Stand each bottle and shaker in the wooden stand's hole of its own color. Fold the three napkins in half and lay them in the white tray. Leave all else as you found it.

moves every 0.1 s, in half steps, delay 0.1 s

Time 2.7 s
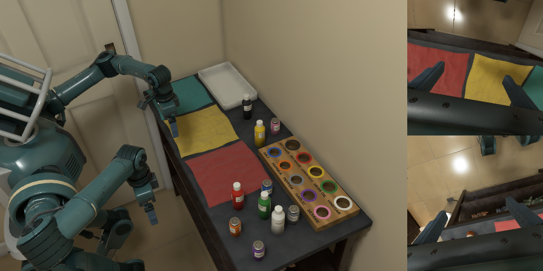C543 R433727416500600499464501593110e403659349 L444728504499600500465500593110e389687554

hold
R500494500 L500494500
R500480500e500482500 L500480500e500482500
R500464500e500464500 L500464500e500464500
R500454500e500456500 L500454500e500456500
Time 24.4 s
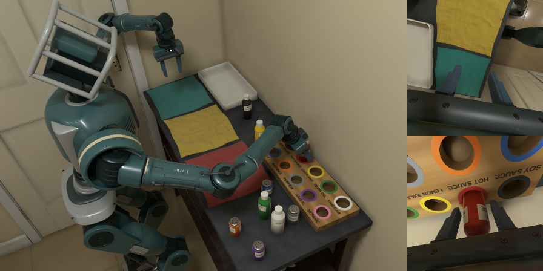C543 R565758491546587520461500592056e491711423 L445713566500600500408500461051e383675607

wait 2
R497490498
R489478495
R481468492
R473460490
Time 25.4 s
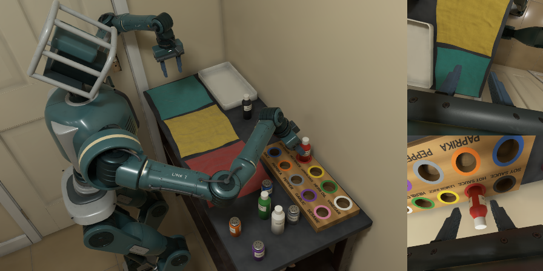C543 R555745485547586518463500593056e491707413 L445713566500600500408500461051e383675607

R459456435501526498500
R462464427499530497500
R462472423498532499500
R461480422500532500500
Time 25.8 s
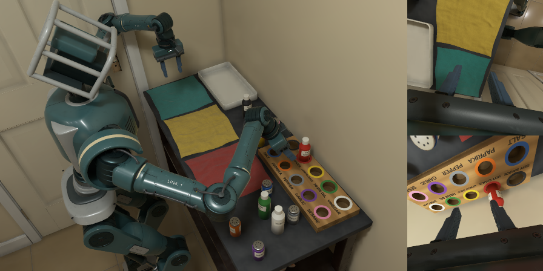C543 R545735470551585509482501598056e488703400 L445713566500600500408500461051e383675607

R456490421501530498500
R452498421499528497500
R452502421498526499500
R451506422500526500500
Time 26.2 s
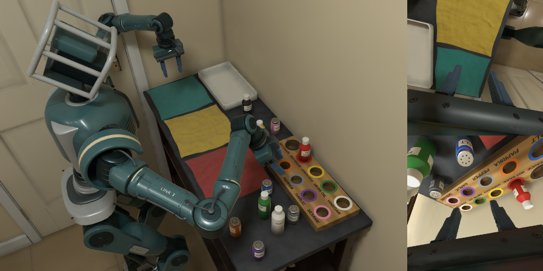C543 R535733453554584498504500600056e482702386 L445713566500600500408500461051e383675607

R451508422500526500500
R453516426498522499500
R466536446498516499500
R479558467500508500500
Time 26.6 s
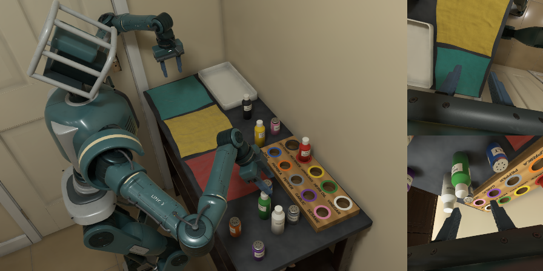C543 R525737437553584488522500598056e473699374 L445713566500600500408500461051e383675607

R489566483
R494564494
R498556499
R500548500
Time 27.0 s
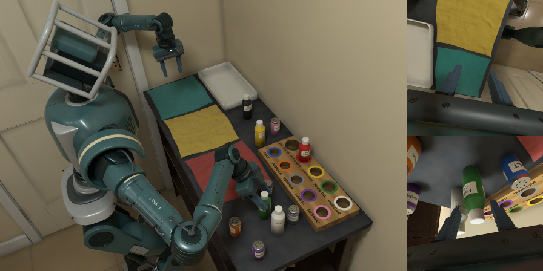C543 R523751434553584487524500597056e469702370 L445713566500600500408500461051e383675607

R499540502
R500532500
R500524500
R500516500
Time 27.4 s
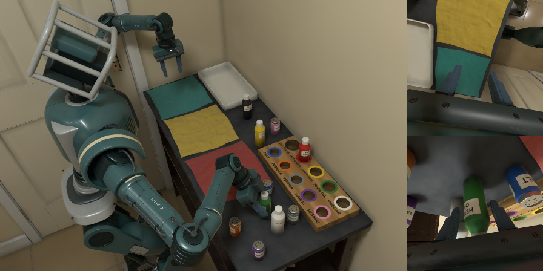C543 R523759434553584487524500597056e469704370 L445713566500600500408500461051e383675607

R500510500
hold
hold
hold
R500498500498500499497
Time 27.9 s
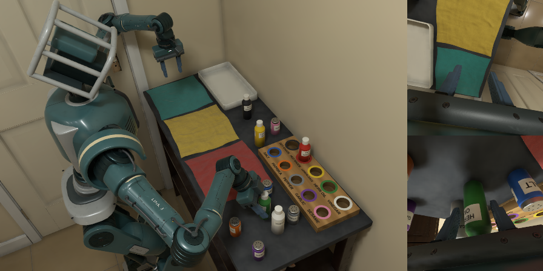C543 R523761434553584487524500597056e469705371 L445713566500600500408500461051e383675607

R500498500498500499497
R499500502500500500497
R500500500500500500497
R500500500500500500497
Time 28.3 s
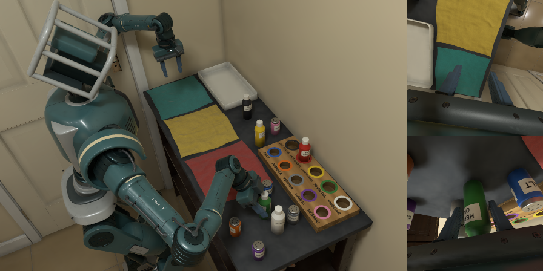C543 R523760434553584487524500597050e469705371 L445713566500600500408500461051e383675607

R500500500500500500497
R500500500500500500497
R500500500500500500497
R500500500500500500497
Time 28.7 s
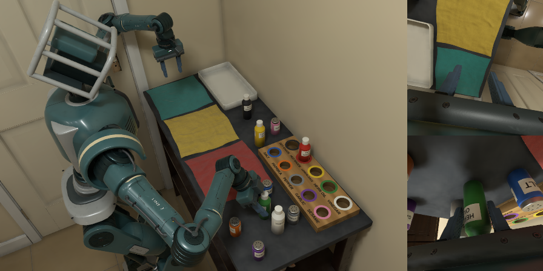C543 R523760434553584487524500597044e469705371 L445713566500600500408500461051e383675607

R500500500500500500497
R500500500500500500497
R500500500500500500497
R500500500500500500497
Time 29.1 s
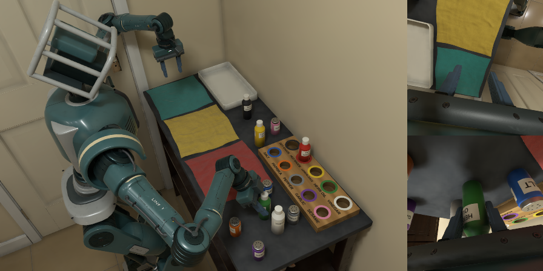C543 R523760434553584487524500597039e469705371 L445713566500600500408500461051e383675607

hold
R498500499500500500497
R498500499500500500497
R500500500500500500497
R500500500500500500497
R500500500500500500497
R500496500500500500490
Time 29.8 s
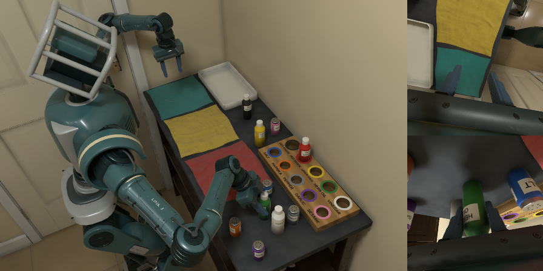C543 R523760434553584487524500597039e469705371 L445713566500600500408500461051e383675607

R500486500500500500490
R502472501500500500497
R502462501
R505452503500500500497
